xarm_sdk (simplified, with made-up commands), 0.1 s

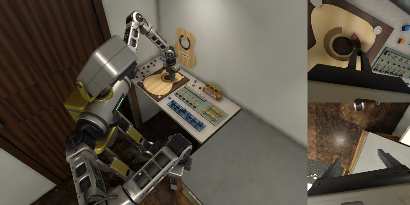R 428 -183 221, 0 0 -100, 0 100 0, 110. L 222 529 34, 10 -5 -99, 92 -38 11, 13. Base. Camera 476 -446 950, -26 60 -76, 95 31 -8
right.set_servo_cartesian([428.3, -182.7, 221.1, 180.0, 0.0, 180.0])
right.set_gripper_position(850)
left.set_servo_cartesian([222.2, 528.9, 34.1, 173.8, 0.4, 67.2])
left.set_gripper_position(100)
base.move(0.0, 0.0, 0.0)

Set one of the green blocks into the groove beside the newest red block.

left.set_servo_cartesian([221.7, 528.4, 33.6, 174.0, 0.3, 67.0])
left.set_gripper_position(0)
